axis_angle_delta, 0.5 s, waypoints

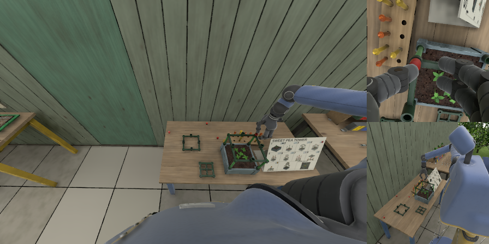R 509 -697 289, 0 -1 -100, -99 14 0, 26, tips 0 -25 177, 15 24 178, -15 24 178. Base. Camera 129 -29 1035, 64 -15 -76, -23 -97 -1

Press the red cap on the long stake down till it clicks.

position: -0.7 0.1 -0.1; rotation: 0.08 -1.00 -0.06 0.2; thumb: 0.0 0.0 0.0; index: 0.0 0.1 0.0; middle: 0.0 0.0 0.0
base: 0.0 0.0 0.0
